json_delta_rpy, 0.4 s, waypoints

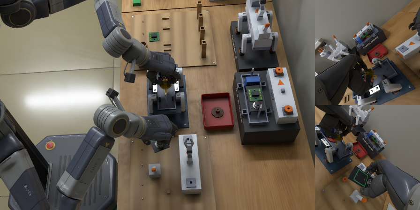R 490 -156 144, 0 0 -100, 94 34 0, 44, tips 15 15 125, 23 73 125, 6 74 125, -10 41 59, -22 41 54. L 520 46 125, 6 0 -100, -100 0 -6, 3, tips 18 -34 106, 19 -58 108, 7 -45 63, -10 -43 56, -22 -42 51. Base. Camera 544 -688 1181, -4 53 -85, 100 -3 -7

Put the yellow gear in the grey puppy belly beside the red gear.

{"right": {"position": {"x": -0.1, "y": 0.1, "z": 0.3}, "grip": 0.30, "thumb": {"thumb_x": 0.3, "thumb_y": 6.6, "thumb_z": -0.4}, "index": {"index_x": -0.4, "index_y": -3.6, "index_z": -0.6}, "middle": {"middle_x": 0.0, "middle_y": -1.8, "middle_z": -0.7}, "ring": {"ring_x": -0.1, "ring_y": -0.2, "ring_z": 0.5}, "little": {"little_x": 0.4, "little_y": 0.0, "little_z": 0.0}}, "left": {"position": {"x": 0.0, "y": -0.7, "z": -17.7}, "grip": 0.00, "thumb": {"thumb_x": 0.3, "thumb_y": -3.4, "thumb_z": -1.7}, "index": {"index_x": 0.7, "index_y": 4.2, "index_z": -2.1}, "middle": {"middle_x": 0.0, "middle_y": 0.5, "middle_z": 0.4}, "ring": {"ring_x": -0.3, "ring_y": 0.6, "ring_z": 0.1}, "little": {"little_x": 0.5, "little_y": 0.2, "little_z": 0.3}}, "base": {"forward": 0.1, "left": 0.0, "turn_left": 0.0}}
